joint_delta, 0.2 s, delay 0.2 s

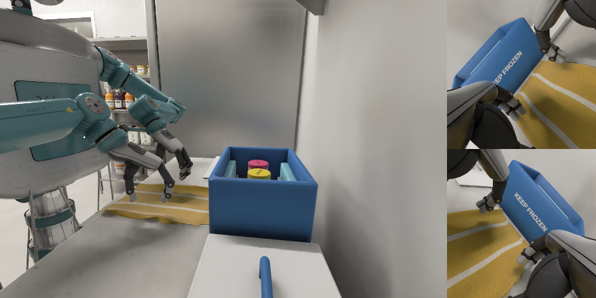R joints 61 32 -85 123 23 -80 70, 402 -49 60, 0 0 -100, 94 34 0, 56, tips 15 11 124, 21 82 125, 4 82 126. L joints 51 38 -78 130 17 -90 75, 387 99 59, 0 0 -100, -99 14 0, 56, tips 15 -11 125, 21 -82 125, 4 -82 125. Torso joints 354. Base. Camera 687 -451 292, -24 94 -24, 97 24 0

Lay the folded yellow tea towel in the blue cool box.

R475479488456466524504499t500500500i500500500m500500500 L483505490459485557483501t500501500i501500501m500500500
